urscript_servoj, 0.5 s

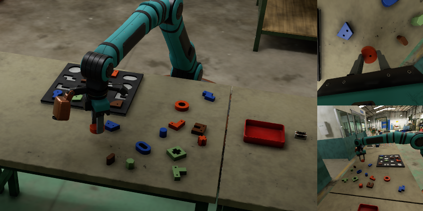R joints 19 32 62 0 85 42, 918 -303 72, 0 0 -100, 88 48 0, 38. Camera 2238 -70 1040, -84 -2 -55, -7 100 6
servoj([0.3396, 0.5625, 1.0854, -0.0024, 1.4904, 0.7343])
rq_move(166)

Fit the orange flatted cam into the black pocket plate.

servoj([0.3746, 0.3017, 1.4820, -0.0005, 1.3544, 0.3286])
rq_move(188)
